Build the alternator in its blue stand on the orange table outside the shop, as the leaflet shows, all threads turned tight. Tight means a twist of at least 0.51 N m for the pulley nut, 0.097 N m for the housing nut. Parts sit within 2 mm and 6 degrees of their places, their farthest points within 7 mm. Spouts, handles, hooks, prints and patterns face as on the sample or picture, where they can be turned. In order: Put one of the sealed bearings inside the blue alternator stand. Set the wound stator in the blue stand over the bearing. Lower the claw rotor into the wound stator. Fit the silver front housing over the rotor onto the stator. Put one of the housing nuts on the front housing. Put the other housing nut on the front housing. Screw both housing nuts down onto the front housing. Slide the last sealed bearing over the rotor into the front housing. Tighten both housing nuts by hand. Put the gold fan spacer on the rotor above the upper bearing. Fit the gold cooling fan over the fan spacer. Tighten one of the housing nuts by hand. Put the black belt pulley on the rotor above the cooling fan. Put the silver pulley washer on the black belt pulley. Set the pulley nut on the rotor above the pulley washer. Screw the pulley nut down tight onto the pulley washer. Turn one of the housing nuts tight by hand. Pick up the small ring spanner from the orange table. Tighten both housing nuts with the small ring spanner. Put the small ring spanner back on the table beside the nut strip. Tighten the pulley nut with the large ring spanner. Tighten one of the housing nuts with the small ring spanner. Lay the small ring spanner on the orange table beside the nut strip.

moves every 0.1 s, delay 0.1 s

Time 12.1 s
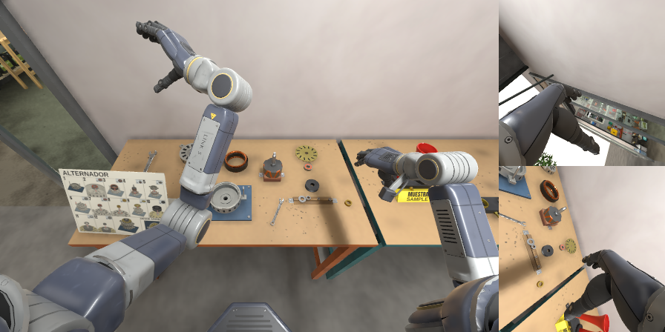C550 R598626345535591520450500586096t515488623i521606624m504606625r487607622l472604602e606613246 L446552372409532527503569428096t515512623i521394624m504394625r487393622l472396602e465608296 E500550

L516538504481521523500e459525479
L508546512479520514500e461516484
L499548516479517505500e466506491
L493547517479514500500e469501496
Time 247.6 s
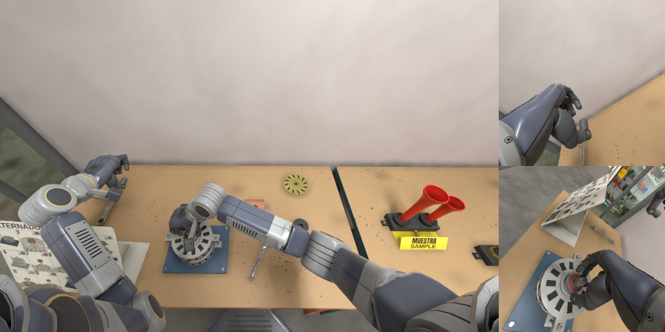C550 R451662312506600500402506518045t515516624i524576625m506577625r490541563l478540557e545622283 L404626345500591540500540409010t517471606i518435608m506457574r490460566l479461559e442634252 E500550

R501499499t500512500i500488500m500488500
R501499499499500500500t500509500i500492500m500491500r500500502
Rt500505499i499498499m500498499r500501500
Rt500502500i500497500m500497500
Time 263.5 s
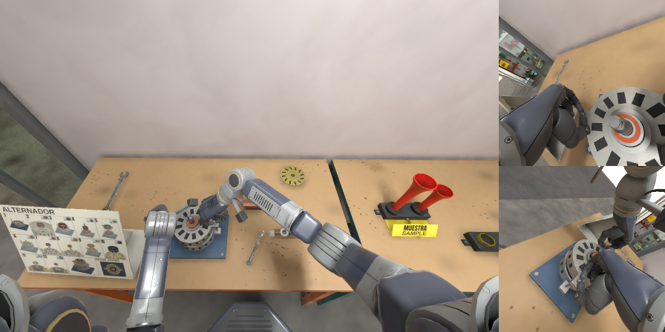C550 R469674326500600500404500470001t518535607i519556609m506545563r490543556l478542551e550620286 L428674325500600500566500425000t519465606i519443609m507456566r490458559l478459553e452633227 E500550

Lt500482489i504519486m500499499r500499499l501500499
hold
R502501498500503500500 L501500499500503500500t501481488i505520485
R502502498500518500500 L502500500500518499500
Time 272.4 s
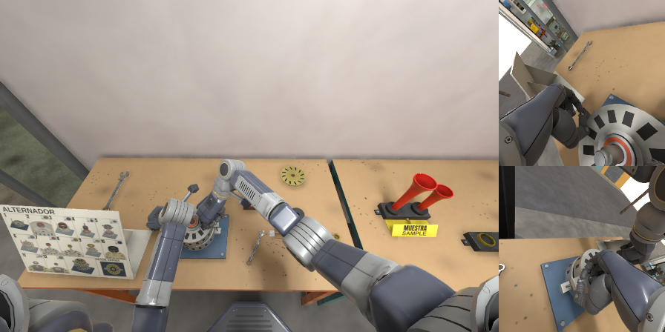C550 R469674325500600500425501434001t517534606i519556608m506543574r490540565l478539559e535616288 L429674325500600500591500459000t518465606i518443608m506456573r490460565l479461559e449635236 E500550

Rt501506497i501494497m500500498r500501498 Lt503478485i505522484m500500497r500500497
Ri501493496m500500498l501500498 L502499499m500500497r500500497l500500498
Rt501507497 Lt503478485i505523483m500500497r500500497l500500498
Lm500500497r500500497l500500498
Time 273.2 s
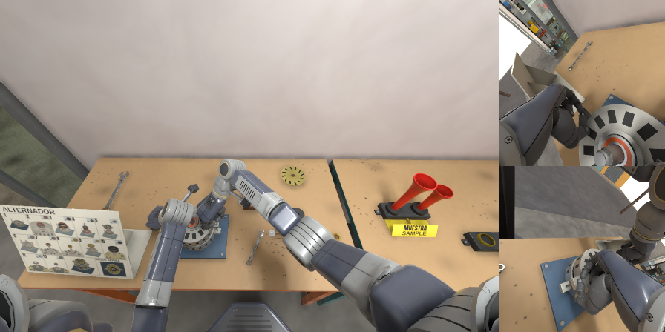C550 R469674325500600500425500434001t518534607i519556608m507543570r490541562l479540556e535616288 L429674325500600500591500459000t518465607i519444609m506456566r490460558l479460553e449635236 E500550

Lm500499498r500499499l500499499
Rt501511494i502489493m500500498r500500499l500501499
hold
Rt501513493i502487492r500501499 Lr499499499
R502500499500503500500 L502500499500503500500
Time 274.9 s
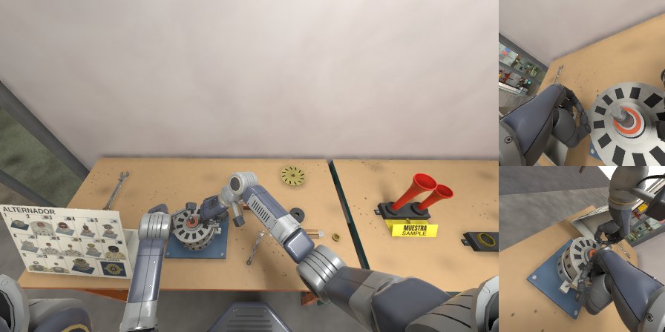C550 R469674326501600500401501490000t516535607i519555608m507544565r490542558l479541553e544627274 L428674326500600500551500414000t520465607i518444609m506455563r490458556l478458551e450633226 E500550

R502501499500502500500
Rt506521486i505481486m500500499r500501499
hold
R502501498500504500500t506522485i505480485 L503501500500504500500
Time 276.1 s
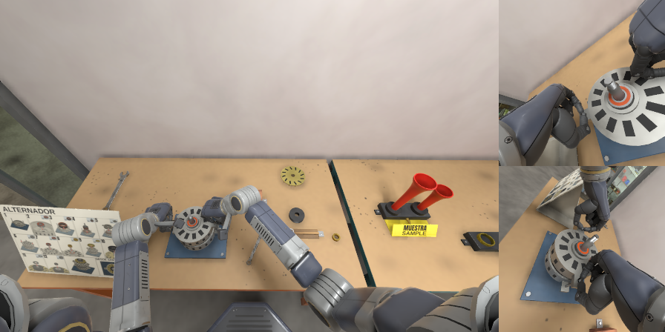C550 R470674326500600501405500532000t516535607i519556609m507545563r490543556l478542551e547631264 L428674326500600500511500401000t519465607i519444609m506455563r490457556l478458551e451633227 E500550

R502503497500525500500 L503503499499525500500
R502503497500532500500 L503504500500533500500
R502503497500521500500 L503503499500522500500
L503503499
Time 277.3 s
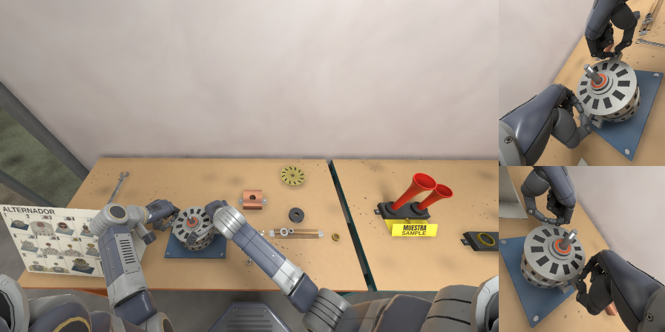C550 R470674327499600501448499586000t514535607i519556609m507545563r490543556l478542551e544633254 L429674327500600501445500417001t521466607i519445608m506455563r490457556l478458551e451635243 E500550

hold
L502504499499521500500t497477483
L502504499499537500500e497497540
L500503500500527500500
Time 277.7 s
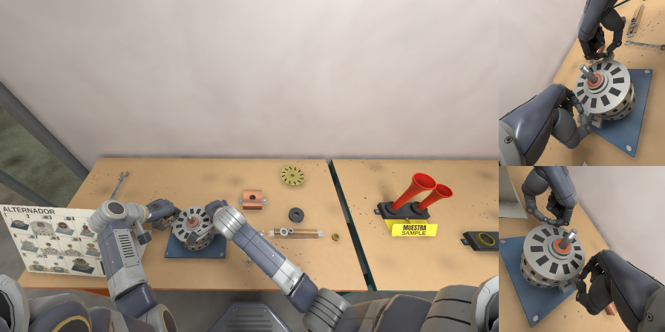C550 R470674327499600502448498586000t515536607i518556609m507545563r490543556l478542551e544633254 L429674327500600499429500429000t521465606i519446608m506455563r490457556l478458551e450635247 E500550

R498503496499500499500 L497501502501510500500
R496502495 Lt500482489i504518487
Rt507520486i505480485
R498500499500500500500 L498500499500500500500
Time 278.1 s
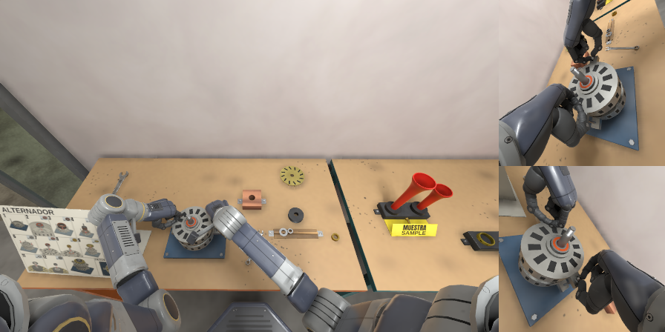C550 R471674327500600501449499586000t516538605i519555608m507545563r490543556l478542551e543633254 L429674326500600500419500442000t521459604i520449606m506455563r490457556l478458551e449634253 E500550

Lt500481488i504519486
Rt504520486i505480485 Lt500480487
hold
R499500499500500500500t503520486 L499500499i505520484
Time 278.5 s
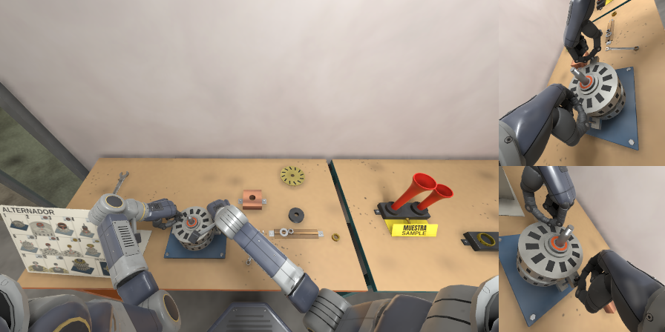C550 R472674327500600501450499586000t518540605i520550606m507545563r490543556l478542551e544633253 L430674326500600500419500442000t521459605i520449607m506455563r490457556l478458551e449634253 E500550

Rt503522485
hold
Rt504521484i505482485 Lt501481485i505519484
R500500499 L500500499
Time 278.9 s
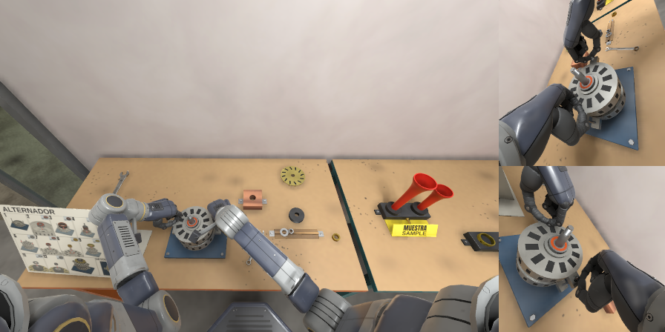C550 R472674328500600501450499586000t518541606i519550607m507545563r490543556l478542551e544633254 L431674326500600500419500442000t521459605i519449607m506455563r490457556l478458551e450634253 E500550

Ri505482485 Li505518484
Rt504520484i505483485 Lt501482485
Rt503519484 Li505517484
Ri505484485 Lt501483485
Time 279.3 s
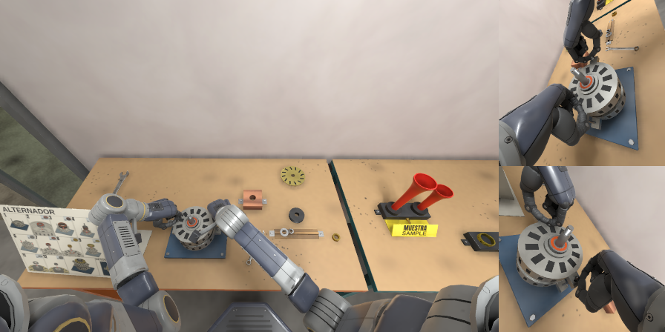C550 R472674328500600501450499586000t518541606i519550607m507545563r490543556l478542551e544633253 L431674326500600500419500442000t521459605i519449607m506455563r490457556l478458551e450634252 E500550

R499500497t503517485i505486486 L499500500t500485486i504514486m500500501
R495501493500499500500t501506493i502497494m500498503r500498502l500500502 L497502501t499495494i502504494m500500502r500501502l500500501
R493501492t500493499i500510500m500499508r500498506l501497505 L496502502t497508501i499490500m500501507r500502507l501502505
R492500492499498500500t499485503i499516503m499500508r500498508l501498507 L496501502t496514503i498484503m500503509r500502508l501503507
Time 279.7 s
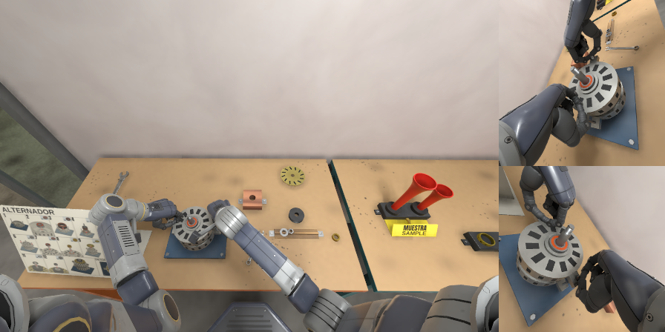C550 R472675327500600501450499586000t518542603i521552605m507544565r490541558l478541552e544633253 L430675326500600499419500442000t522459603i522448605m506455564r490458557l478458552e449634253 E500550

Ri497516504m499500506 Lt495515504m500501508
Rt500493502i498509503m500500504r500500504l500500503 L495501500t494511504i498493502m500499505r500501503l500501504
Rt500499500i499501501l500500502 L497501500t496504501i499499501r500500502l500500502
R501499500499500500500t500501499i499497500 L500499500500500500500t500498500i499501501
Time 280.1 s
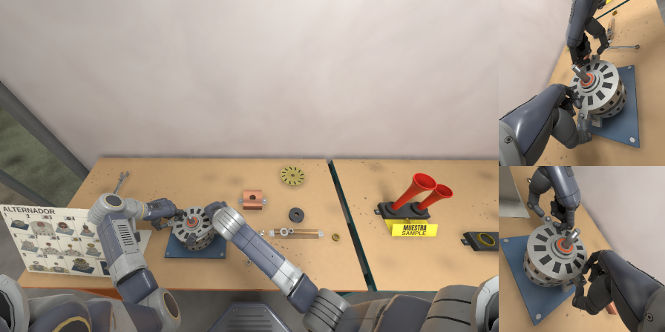C550 R470674326500600501448500586013t517528607i519567608m506544573r490540565l478539559e544633254 L429675327500600500419500442013t517474606i519434608m506457574r490460565l478461559e450634254 E500550

R502498500t500502500i499496500 Lt501497500i499502501r500500501
Ri499496500 L503499499t501497500i499503501
Ri500498500 L502499498i499502500
Rt500501500i500500499 Lt500498500
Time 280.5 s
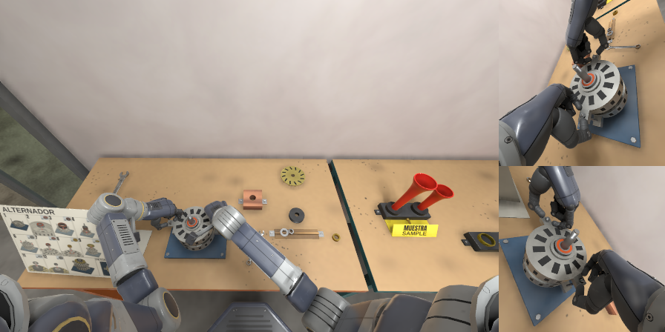C550 R470674325500600499448501586009t517529607i518563608m507544574r490540566l478539560e544633254 L429674326500600500419500442009t517471606i518437608m506456574r490460566l478461560e450634254 E500550

Ri500501500
Rt500501500i500501500 Li500499500
hold
R501499499 Li500499500
hold
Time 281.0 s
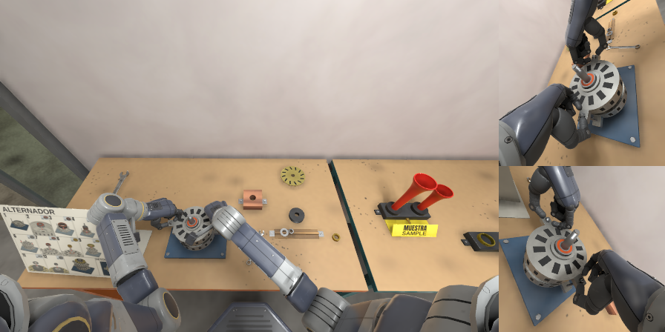C550 R470674325500600499448501586008t517531607i518564608m507544574r490540566l478539560e544633254 L429674326500600500419500442008t517469607i518437608m506456574r490460566l478461560e450634254 E500550

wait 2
R501498499 L500497499
R501497500500498500500 L500496499501496500500
R501497500500486500500 L500497499501477500500
R500498500500473500500 L500499498500458500500
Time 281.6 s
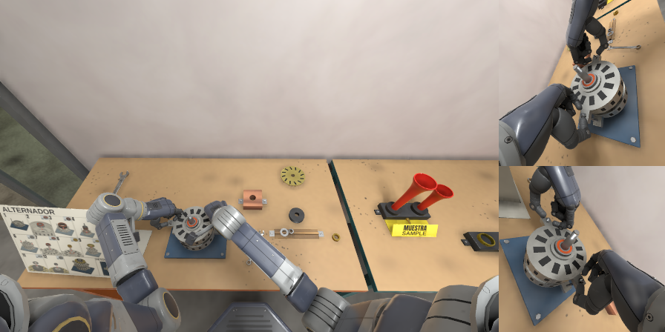C550 R470673325500600499447501585008t517531607i518564608m507544574r490540566l478539560e544633254 L429674326500600500420500440008t517469606i518436608m506456574r490460566l478461560e450634253 E500550

R500499499501468501500 L500499497500452500500
R501499499500468501500 L500498497501453500500
R501500499500470500500 L500499498501455501500
R500499500500471500500 L500500499500456500500e499495472
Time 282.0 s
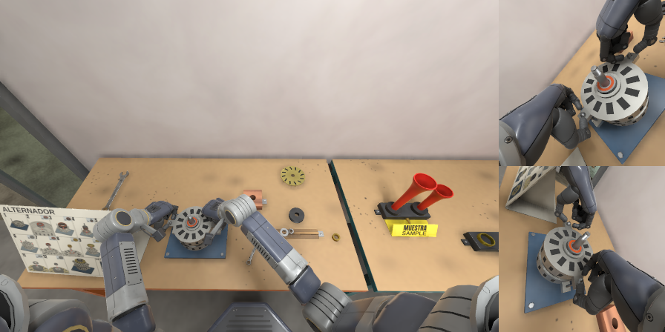C550 R470673326500600500416500555008t517531607i518564608m507544574r490540566l478539560e544633257 L428673326500600500473500404008t517469606i518436608m506456574r490460566l478461560e451634233 E500550

R500500500500474500500 L501499499501460500500e504497484
R500500500500484501500 L501499499501476500500
L501499499501492500500
R501499498500499500500
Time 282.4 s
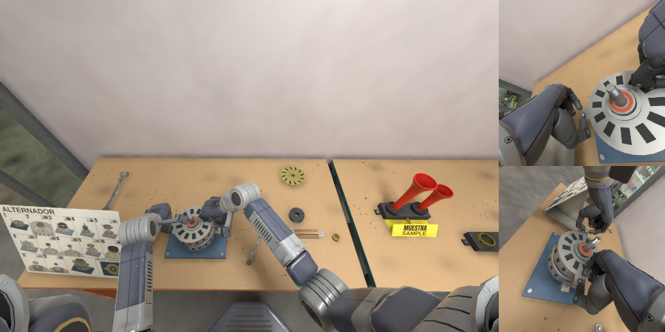C550 R470673326500600500403500523008t517531607i518564608m507544574r490540566l478539560e543631263 L429673326500600500526500403008t517469606i518436608m506456574r490460566l478461560e452633225 E500550

hold
hold
hold
Lt500499500
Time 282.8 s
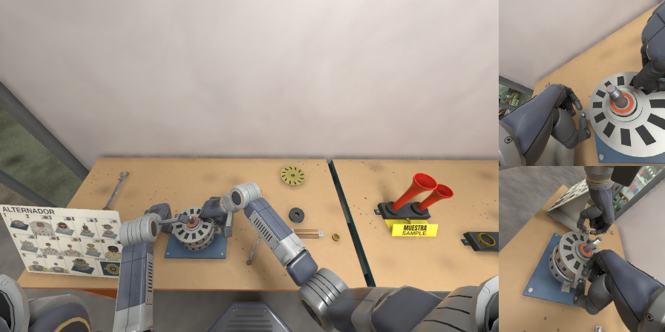C550 R470673326500600500402500522008t517531607i518564608m507544574r490540566l478539560e543631264 L429673326500600501527501404008t517469606i518436608m506456574r490460566l478461560e452633225 E500550

R500501499t500505500i500496500 L501501500499500500500t500495500i500504500
R500503499501501500500 L501502500
R500502499501500500500i500496500 Li500504500
Rt500499500i500496500 Lt500501500i500504500
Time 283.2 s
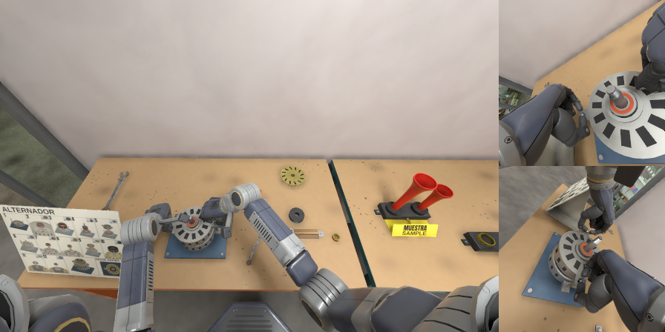C550 R470674326500600500403500522003t517534607i518561608m507544574r490540566l478539560e543631263 L429674326500600500527500404002t517466607i518440608m506456574r490460566l478461560e451633225 E500550

Rt501497500i501496500 Lt500503500i500504500
Ri501496500 Li501504500
Ri500496500 Lt500502500i501504500
Rt500501499i500500499 Lt501497498i501502498
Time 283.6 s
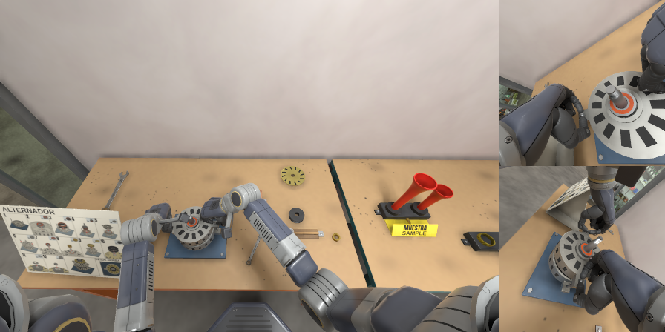C550 R469674326500600500402500522003t518532607i519556608m507544574r490540566l478539560e543631263 L429674326500600500527500404003t517468607i519444609m506456574r490460566l478461560e452633225 E500550

Rt500505498i500498498m500500499r500500499l501500499 Lt501495498i501503497m500500498r500500498l501500498
Rm500500498r500500498l501500498 Lt501494498i501504497m500500497r500500497
Rt500504498i501497498 Li500505497m500500497l501499498
Rt501505498i501495498m500500498r500500498l500500498 Lt500494498i500506497m500500498r500499498l500499498
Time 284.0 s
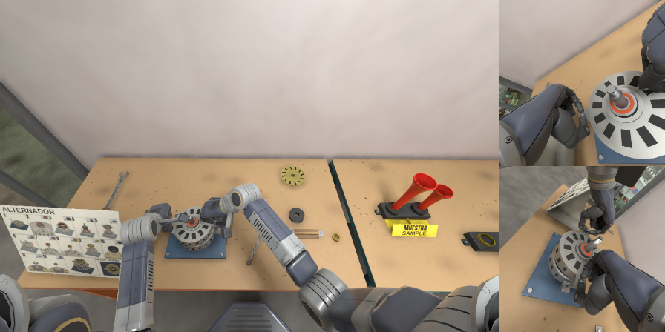C550 R469674326500600500402500522001t517534606i519556608m507544572r490540565l479539558e543631263 L428674326500600500527500404001t518466606i519443608m506456572r490460564l479461558e452633225 E500550

Ri501494497r500500498 Lt500494497i501508496m500500498r500499498
Rt500506497i501492496m500500498 Lt501493497
Rt501507497l500501499 Lt501492496i502510494l500500499
Lm500500499r500500499
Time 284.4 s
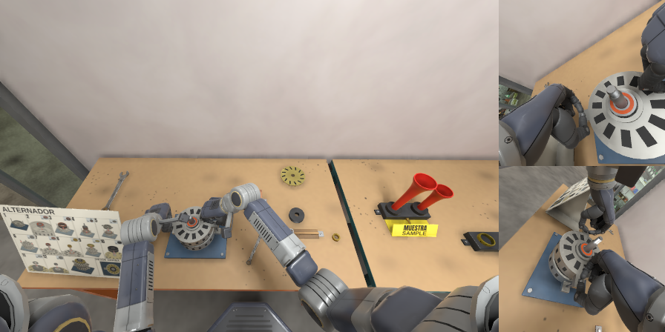C550 R469674326500600500402500522001t517534606i519556608m507544570r490540563l479539557e543631263 L429674326500600500527500404001t518466606i518443609m506456570r490459562l479460556e452633225 E500550

Rt501508496i502491495m500500499r500501499
Lt501490495i503511493m500500499r500500499l500500499
Rt501510495i502490494m500500499r500501499l500500499
Lt500489495i500512493m500500499
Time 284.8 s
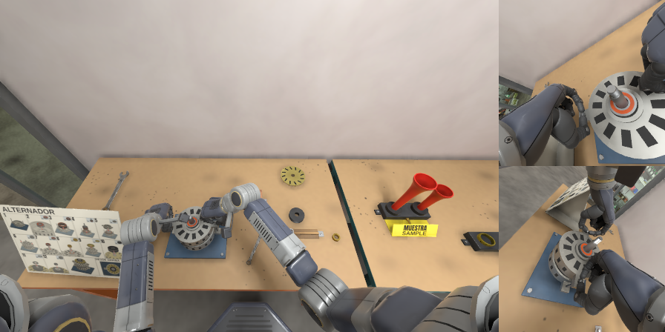C550 R469674326500600500402500522001t518534606i519556608m507544569r490541562l478540556e543631263 L429674326500600500527500404000t518465606i524446608m506456569r490459561l478460555e452633225 E500550

Rt501511494i502489493m500500499r500500499 Lt501488494m500500498r500499499l501499499
Lt503488493i497511493m500500497r500499498l501499498
Rt502512494i503487493m500500499r500500499l501500499 Lt505486492i502513491r500499497
Li502514491
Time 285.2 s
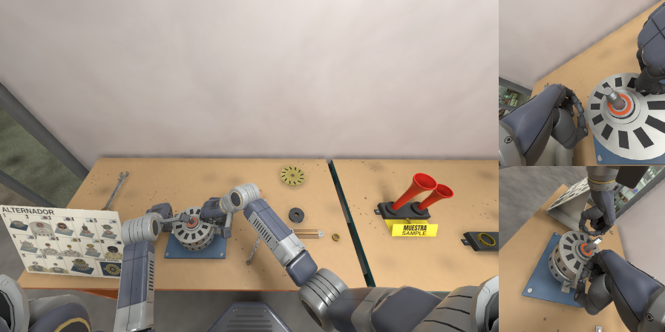C550 R469674326500600500402500522001t518534606i519556608m507544568r490541561l478540555e543631263 L429674326500600500526500404000t515465607i520445608m506456566r490458559l479459554e451633225 E500550

Rt502513493i503486492m500500499r500500499 Lt505485491i502514491
Rt502514492i503486491 Lt505484491
Lt505484490i502515490
Rt502515491i503485490m500500499r499501499l500501499 Lt506483490
Lt506482489i503516489
Rt502516490i503484489
hold
Rt502518489i503483488m500500499r500500499 Lt507481488i504517488m500500499
hold
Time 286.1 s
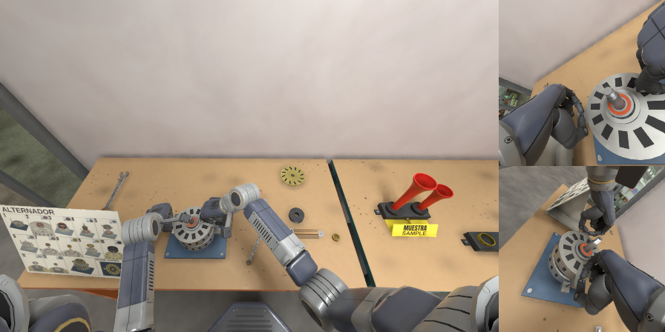C550 R469674326500600500402500522001t518534607i519556608m507544566r490542559l478541553e543631263 L429674326500600500526500403000t515465607i519445609m506456566r490458558l479459553e451633225 E500550

R501500499500501500500i504482487m500500499l500500499 Lt507480487i504518487l500500499
Rt502519488i504481486r500501499 Lt507479486i504519487
hold
Rt503520487m500500499 Lt506478485i504520485m500499499r500499499
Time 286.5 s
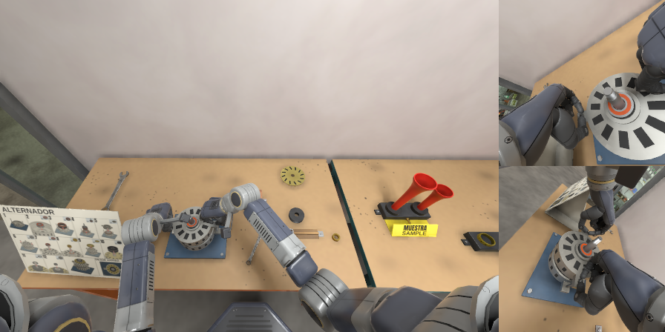C550 R469674326500600500403500523001t517534607i519556608m507544565r490542558l478541553e543631263 L429674326500600500526500403000t515465607i519445609m506456565r490458558l479459552e451633225 E500550

Rt503521487i505480485r500500499
Lt506477484i504521484l500499499
Rt503522486i505479484m500501499r500500499l500500499
hold
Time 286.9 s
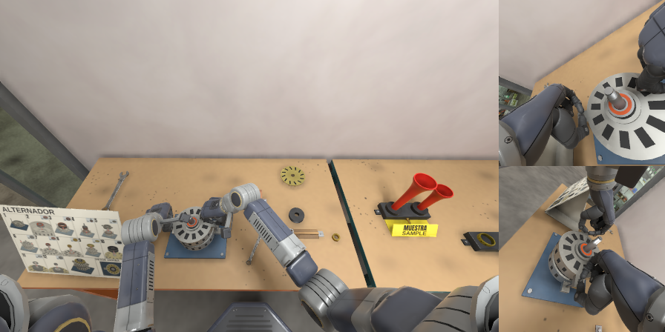C550 R469674326500600500403500523001t517534607i518556609m507544564r490543557l478541552e543631263 L429674326500600500526500403001t517465607i519444609m506455564r490457557l478459552e451633225 E500550

Rt503523485i505478483 L499500498500501500500
R502501499500513500500 L499501498500513500500
R502501499500528500500 L499501498500527500500
R502501499500524500500 L499501498500524500500
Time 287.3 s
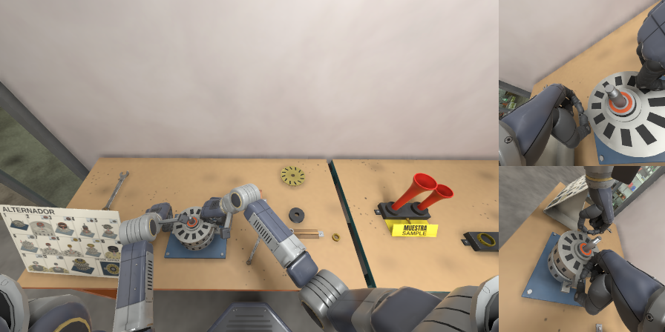C550 R469674326500600500405500530001t517534607i519556609m507545564r490543557l478541552e543631262 L429674326500600500519500402000t521465607i519444609m506455564r490457557l478458551e452633226 E500550

R502501499500511500500 L499501498500511500500
hold
hold
hold
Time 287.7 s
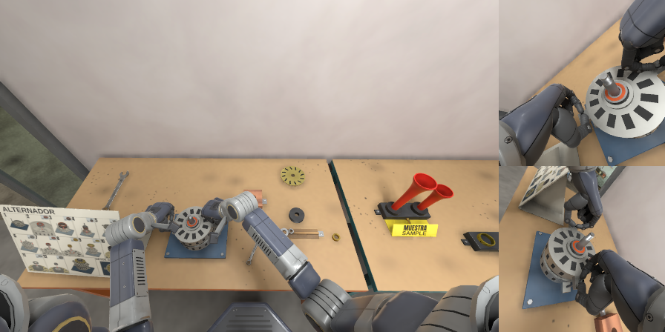C550 R470674326500600500413500550001t515535607i519555608m507545564r490543557l478541552e545632258 L429674326500600500497500400000t523465607i519444609m506455564r490457557l478458551e452634229 E500550

R502502499500516500500t506523484m500500499r500501499l500501499 L500502498499516500500
R503502499500530500500 L500502498499530500500t498477484i505522483m500500499r499500499
R502502498500523500500 L500502498500524500500
hold
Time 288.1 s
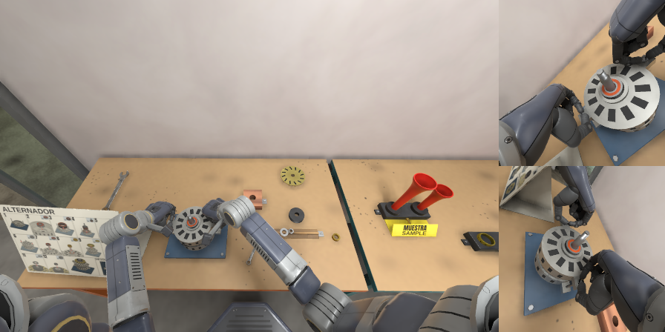C550 R470674326500600500426500567001t515535607i519555608m507545563r490543556l478542551e545633256 L429674327500600500476500403000t524464606i518444609m506455564r490457557l478458551e452634234 E500550

hold
L499501498t495481485i505522482
Lt497484489i505522483
R502502498500503499500 L498501496500502500500
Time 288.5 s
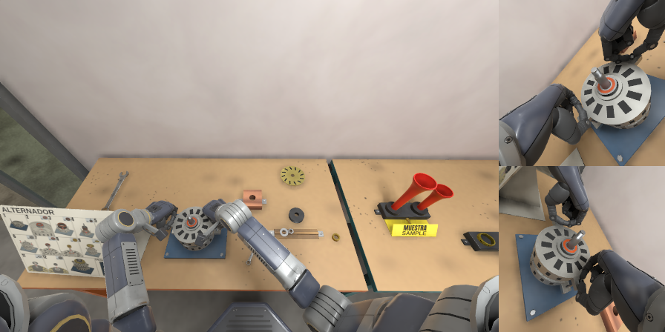C550 R469674326500600500431499573000t515535607i519555608m507545563r490543556l478542551e544633255 L429674327500600500468500405000t524456603i519447608m507455563r489457556l478458551e451635235 E500550

R502502498499517499500 L497501496500516500500
R502502498499524500500 L497502496499524500500t498484488i506523483
R502502498500516500500 L497502496499515500500t498484487
Rt508523484l501500500
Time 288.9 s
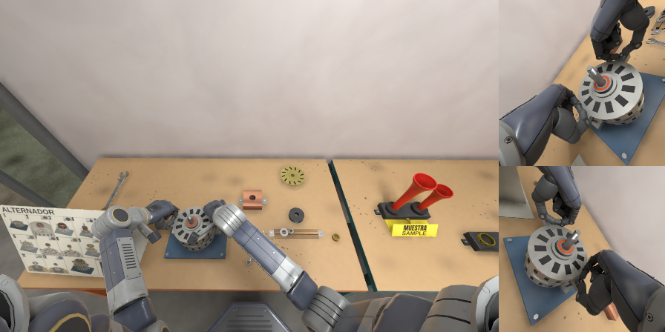C550 R469674326500600500446500584000t514535607i519555608m507545563r490543556l478542551e543633254 L429674327500600500450500413000t524455604i519447608m507455563r489457556l478458551e451635240 E500550

L496502496500500500500t497485489i505521484m500499498r500499498l500499499
Lt496490492i504517488m500499497l500499498
Lt496494495i503513492r500499498
R500499499500500500500 L500500499500500500500t495499498i502509495m500499498r500499498l500499498
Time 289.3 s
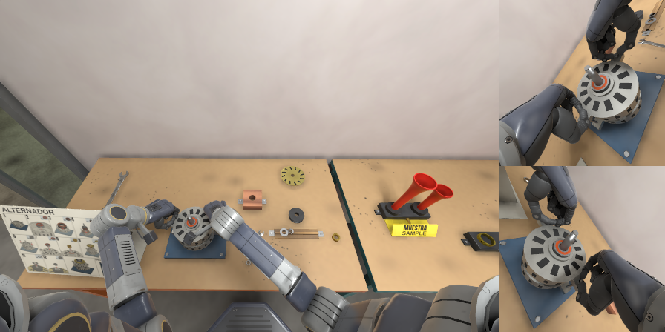C550 R469674326500600500450500587000t514535607i519555608m507545563r490543556l478542551e543633254 L429674327500600500447501415000t524455604i519447608m507454561r490457555l478457550e450635241 E500550

Lt494504500i501504498r500499498
Lt494504500m500501502r500500501l501501502
L498500498i500502499m500502505r500501504l501502504
Lt496502501m500502506r500502505l501502504
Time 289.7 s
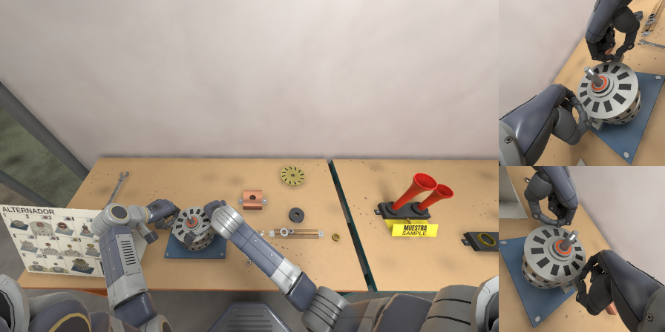C550 R470674326500600500449500586000t514535607i519555609m507545563r490543556l478542551e543633254 L430673327500600500447500415000t522458604i519448608m507454560r490456554l478457549e450635241 E500550

Rt509523483 Lt497496498i502508495m500501505r500502504l501502504
Lt499487492i504516488r500501502l501501502
Lt500482487i504520483m500499500r500499500l501500500
Lt499485489i502516487m500500497r500499497l500499498
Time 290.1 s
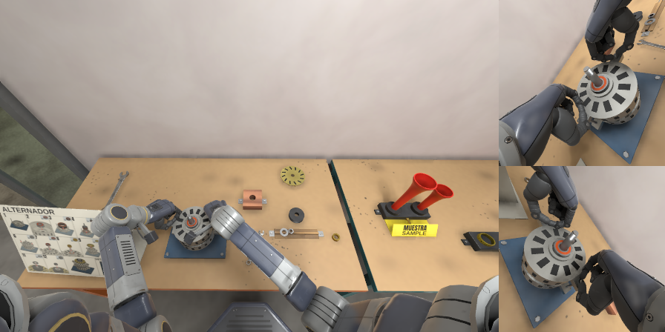C550 R470674326500600500449500586000t514535607i519555609m507545563r490543556l478542551e543633254 L430673327500600500447500415000t522459604i521449607m507456566r490459559l479460554e450635241 E500550

Lt498489492i502511491m500500497
Lt498494495i502507495m500500497l500499498
Lt497499498i500502498m500499497r500499498l500499498
Lt497504501i500497501r500499498
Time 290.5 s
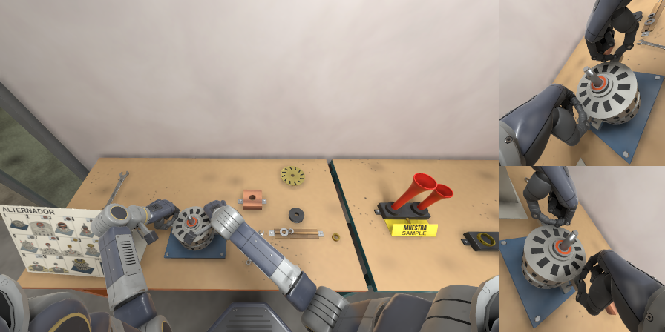C550 R469674326500600500449500586000t515535607i519555609m507545563r490543556l478542551e543633255 L430673327500600500447500415000t522459604i519450606m507456563r490458557l478458551e450635241 E500550

Lt497504501m500499500r500499499l501500500
Lt498498498i501504497m500501504r500501502l501501502
Rt510524483i505479484 Lt499489492i503513490r500501503l501501503
Lt501483488i504517486m500501502r500500502l500501501
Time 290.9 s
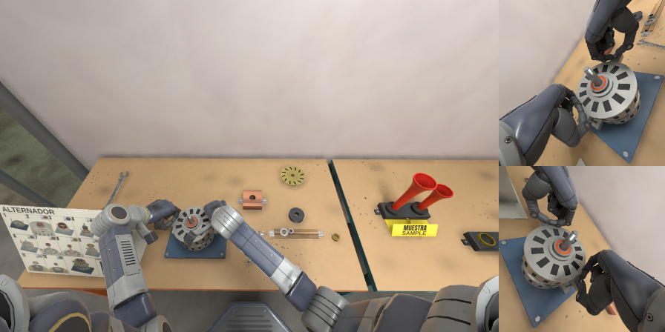C550 R469674326500600500449500586000t515535607i519555609m507545563r490543556l478542551e543633255 L430674327500600500447500415000t521460603i520448606m507455563r490457556l479458551e450635241 E500550

Lt501484489i504515488m500499499r499499499l500500499
Lt500483488i504517487m500499498r499499498
Lt497502503i499494503m500501510r500503509l501502508
Lt496501503
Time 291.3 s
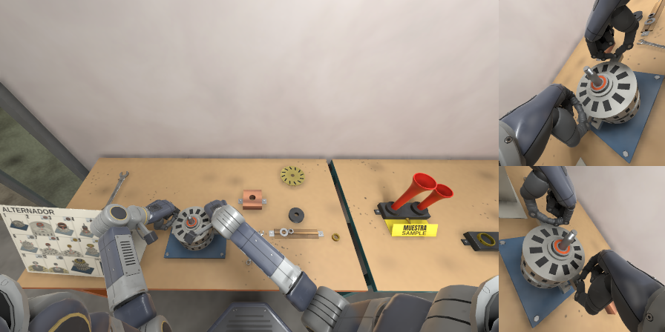C550 R470673326500600500450500586000t517535607i519555609m507545563r490543556l478542551e543633255 L429674326500600500447500415000t521459603i520449605m507455564r490457557l478459551e450635241 E500550

Lt496500503i499495503
Li500498501
Lt497499502i500499500
hold
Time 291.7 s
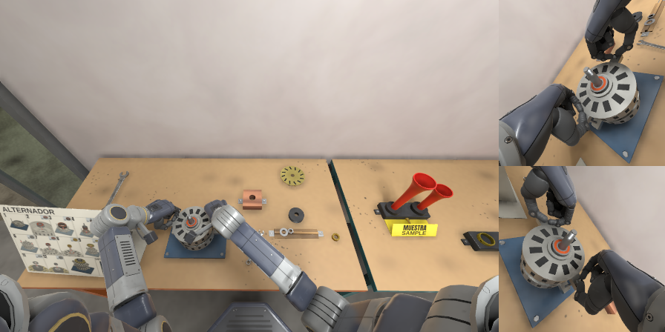C550 R470673327500600500450500586000t518535607i519555609m507545563r490543556l478542551e543633255 L429673327500600500447500415000t520459605i519443608m507457574r490460566l479461560e450635242 E500550

R497500497 Lt498497498i501507496m500500499r500499499l500500499
Lt499488492i503515490m500500497r500500497l500500497
Lt501481486i505519485r500500497
Lt501482488i504516488m500500497r500500497l501500497
Lt501483489i504515489m500500497r500500497l501499497
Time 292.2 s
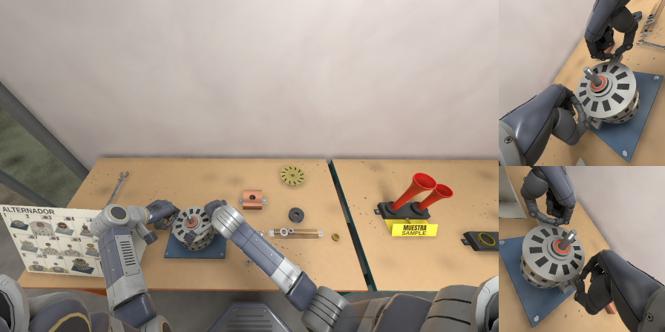C550 R470673327500600500450500586000t518535607i519555609m507545563r490543556l478542551e543633255 L429673326500600500447500415000t521458604i519448606m507457571r490460563l479461557e450635241 E500550

Lt500487492i503512492m500500497r500500497
Lt499492495i502508495m500500497r500500497l500500498
Lt498496498i501504498m500500497r500500497l500500498
Lt498501500i500499500m500500497l500500498
